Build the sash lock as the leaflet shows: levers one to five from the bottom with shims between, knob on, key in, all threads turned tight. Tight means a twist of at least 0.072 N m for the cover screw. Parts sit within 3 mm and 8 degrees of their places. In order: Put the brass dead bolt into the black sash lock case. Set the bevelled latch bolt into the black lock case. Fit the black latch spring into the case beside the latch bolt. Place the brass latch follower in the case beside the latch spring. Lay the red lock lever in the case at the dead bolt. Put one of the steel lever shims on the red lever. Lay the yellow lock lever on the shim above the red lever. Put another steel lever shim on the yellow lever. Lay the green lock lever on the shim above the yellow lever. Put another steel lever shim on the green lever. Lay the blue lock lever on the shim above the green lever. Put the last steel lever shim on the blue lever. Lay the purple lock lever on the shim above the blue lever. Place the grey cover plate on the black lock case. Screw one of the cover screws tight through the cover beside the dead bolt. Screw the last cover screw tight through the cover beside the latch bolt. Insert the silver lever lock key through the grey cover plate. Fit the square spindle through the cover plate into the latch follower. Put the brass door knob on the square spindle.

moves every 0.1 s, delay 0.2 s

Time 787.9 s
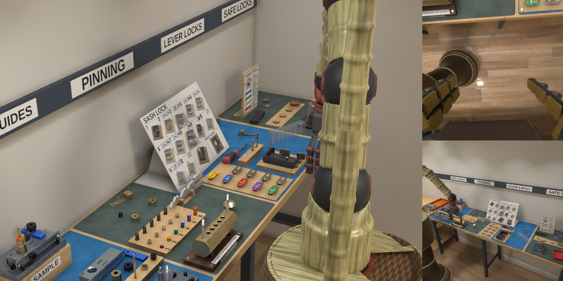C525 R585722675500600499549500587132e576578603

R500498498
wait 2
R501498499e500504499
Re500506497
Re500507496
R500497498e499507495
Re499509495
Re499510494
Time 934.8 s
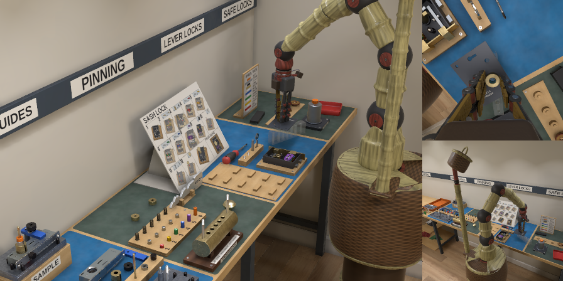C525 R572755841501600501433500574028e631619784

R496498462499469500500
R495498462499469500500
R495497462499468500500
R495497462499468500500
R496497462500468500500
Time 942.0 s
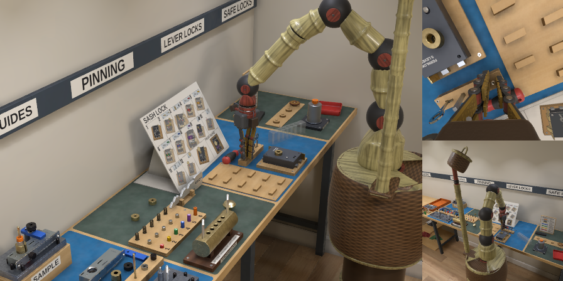C525 R534773795500600500422500437008e606628775

hold
hold
hold
hold
hold
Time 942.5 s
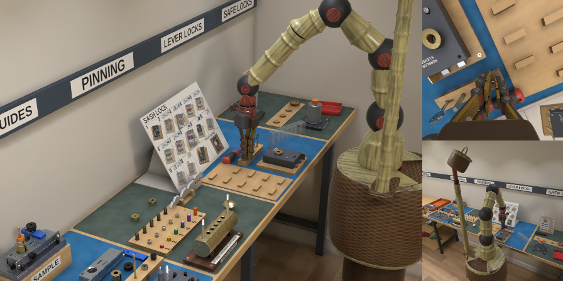C525 R534773795500600500422500437007e606628775

R501494500
R501490500
R501489500
R502488501
R503481501
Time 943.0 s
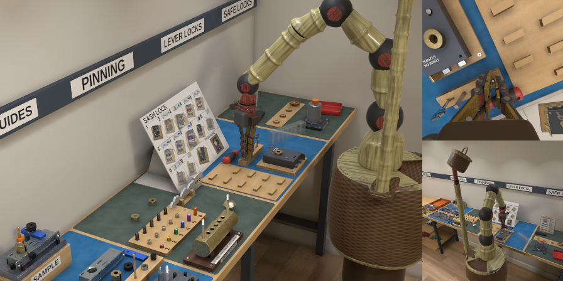C525 R534770795500600500422500437007e607627775

R508473501
R527473500
R546477500
R562484500
R567488500
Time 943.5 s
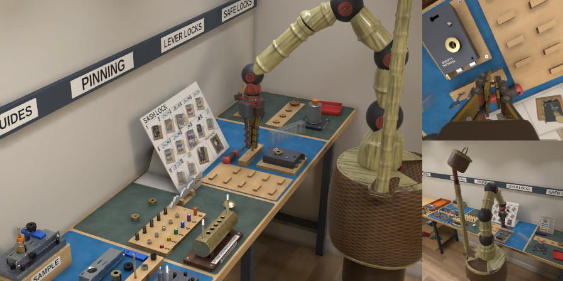C525 R547759795499600500422499437007e620621772

R568491500
R566492500
R560495501
R550499501501500498500
R533506501
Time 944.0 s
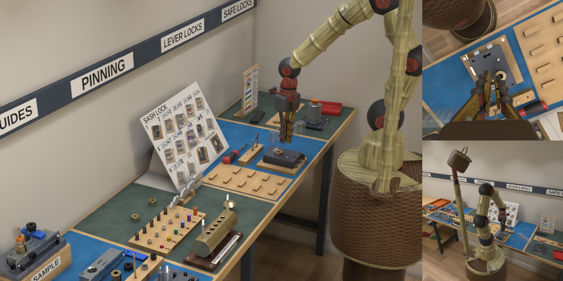C525 R579755795499600500422499437007e648615764

R518512500
R508517500
R504518500
R503512500
hold
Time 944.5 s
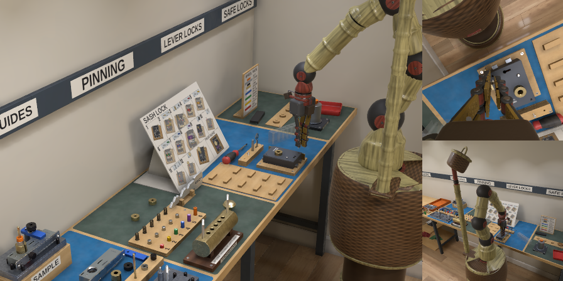C525 R586763795501600500422501437007e650616764

hold
hold
R502502501
R502505500
R502505500
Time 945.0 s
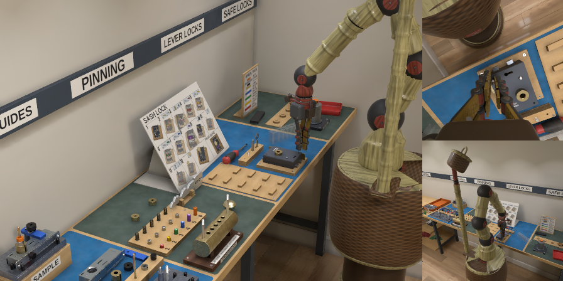C525 R586763795501600500422501437007e649616764

R502504500500500501500
R502505500
R501506500
hold
R501506500
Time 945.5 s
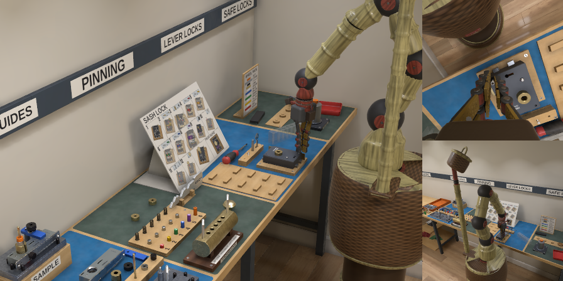C525 R587766794499600501422500437007e648617765

hold
hold
R502498500
R503491500
R503486500
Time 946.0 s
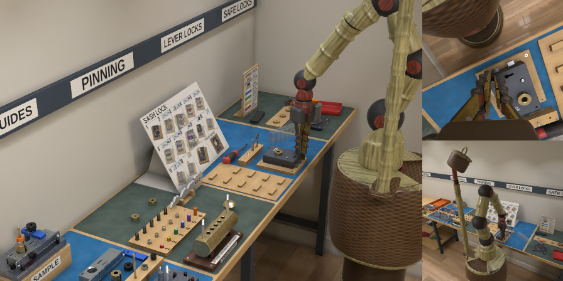C525 R586767794500600500422500437007e647617765

R503483500
R503483500
hold
hold
hold
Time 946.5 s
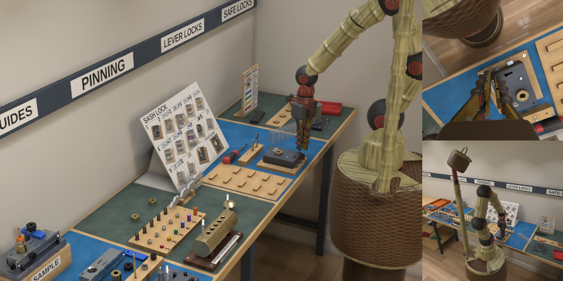C525 R587763794500600500422500437007e651616764

hold
R502498500
hold
R502498500
hold
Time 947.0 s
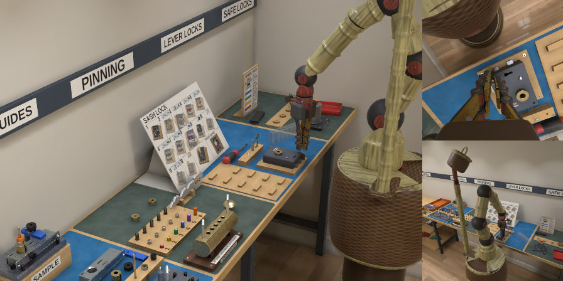C525 R587763794500600500422500437007e650616764

hold
R501502500499500500500
R500505500
R500506501
R500505501
R502505500
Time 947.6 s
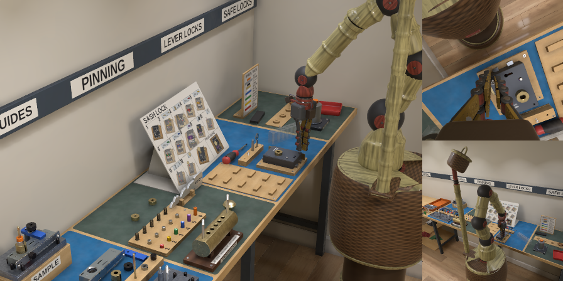C525 R586765794500600499422500437007e648616765

R502506500
R502504500
R502502500500500499500
R502501500
hold
